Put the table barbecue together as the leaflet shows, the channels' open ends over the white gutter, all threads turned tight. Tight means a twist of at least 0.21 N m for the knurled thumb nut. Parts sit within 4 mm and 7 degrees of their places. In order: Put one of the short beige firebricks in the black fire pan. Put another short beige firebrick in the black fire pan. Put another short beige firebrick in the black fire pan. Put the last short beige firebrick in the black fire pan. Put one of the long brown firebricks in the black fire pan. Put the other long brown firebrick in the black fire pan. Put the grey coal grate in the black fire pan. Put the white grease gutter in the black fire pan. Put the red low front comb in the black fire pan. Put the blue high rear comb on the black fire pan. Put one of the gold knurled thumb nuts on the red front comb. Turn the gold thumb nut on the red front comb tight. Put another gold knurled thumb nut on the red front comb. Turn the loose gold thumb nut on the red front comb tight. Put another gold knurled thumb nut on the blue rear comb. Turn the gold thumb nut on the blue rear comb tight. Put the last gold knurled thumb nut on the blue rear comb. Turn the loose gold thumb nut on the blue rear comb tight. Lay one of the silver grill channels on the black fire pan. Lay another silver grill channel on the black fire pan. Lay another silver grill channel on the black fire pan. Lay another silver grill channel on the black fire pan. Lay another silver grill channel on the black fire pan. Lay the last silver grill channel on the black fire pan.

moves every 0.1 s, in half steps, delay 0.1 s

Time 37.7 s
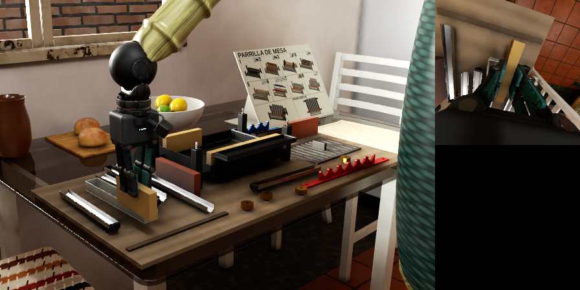C517 R462594494498600501421499438018e549458533

R532460592500534500500
R534462592500534498500e562478539
R532460592500534498500
R530462594500534500500
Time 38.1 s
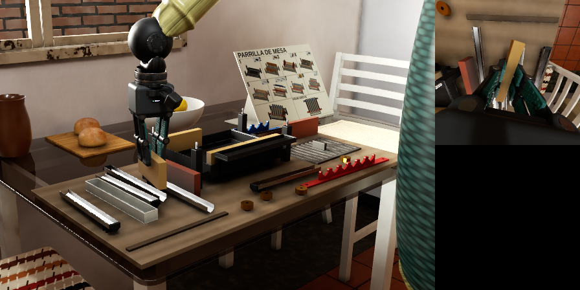C517 R468587512499600501410499457018e559454539

R530462594500534500500
R532462594500534500500
R532460594500534500500
R532462594502534498500
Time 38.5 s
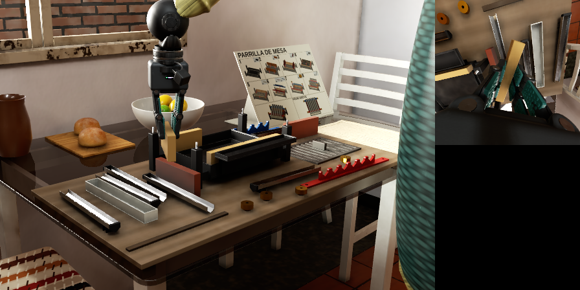C517 R474578532499600500402499481018e572449546

R530468594502536498500e545492520
R531484596500536500500
R533500600500536500500
R533508600500536500500
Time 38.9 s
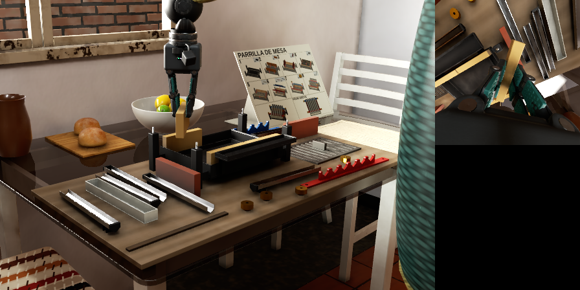C517 R481572553499600501400499508018e583448551

R531514598502536500500
R531516596502536498500
R533516598502536498500
R533516598500536500500e521524525
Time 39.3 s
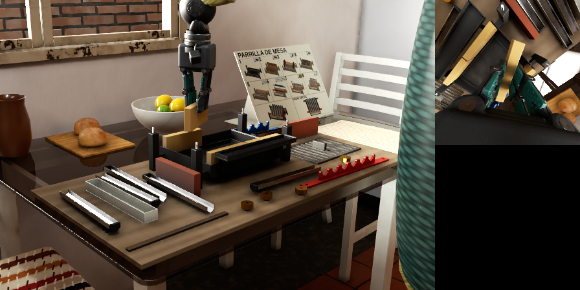C517 R489576578500600501408500538018e589452557

R533516598500536500500e519528527
R533516598502536500500e513526523
R530516590502534500500
R526514577502530500500
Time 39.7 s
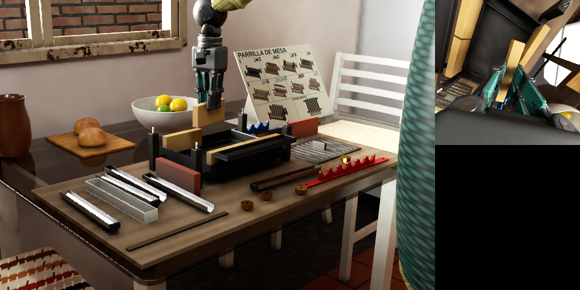C517 R497580599500600501421500562018e592458562

R521508561502522500500
R514504543502516500500
R507502522500510500500
R502500506
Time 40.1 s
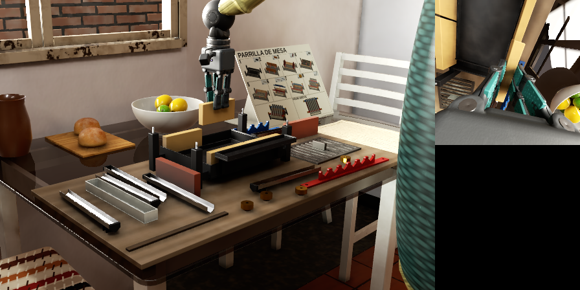C517 R501582611500600501432499573018e593461564

hold
R500496498502500500500
hold
hold
